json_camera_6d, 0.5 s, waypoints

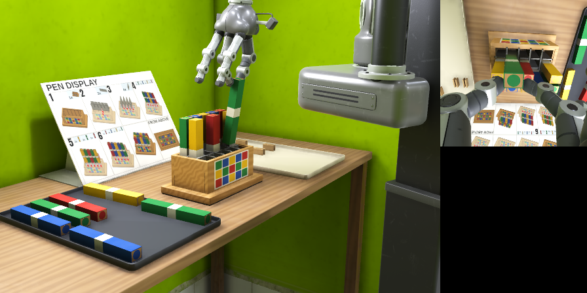R 37 -175 1314, -7 97 24, -58 16 -80, 23, tips 0 -24 176, 30 106 171, 0 22 178, -30 106 171. Base. Camera 433, 0 -97 -24
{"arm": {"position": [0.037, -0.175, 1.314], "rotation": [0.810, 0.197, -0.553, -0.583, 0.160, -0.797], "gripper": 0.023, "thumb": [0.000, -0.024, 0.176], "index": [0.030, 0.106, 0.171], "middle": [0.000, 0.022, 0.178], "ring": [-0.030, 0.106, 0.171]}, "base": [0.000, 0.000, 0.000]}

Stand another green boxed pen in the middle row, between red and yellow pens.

{"arm": {"position": [0.021, -0.176, 1.321], "rotation": [0.810, 0.199, -0.552, -0.582, 0.155, -0.798], "gripper": 0.008, "thumb": [0.000, -0.021, 0.174], "index": [0.030, 0.106, 0.171], "middle": [0.000, 0.016, 0.176], "ring": [-0.030, 0.107, 0.170]}, "base": [0.000, 0.000, 0.000]}
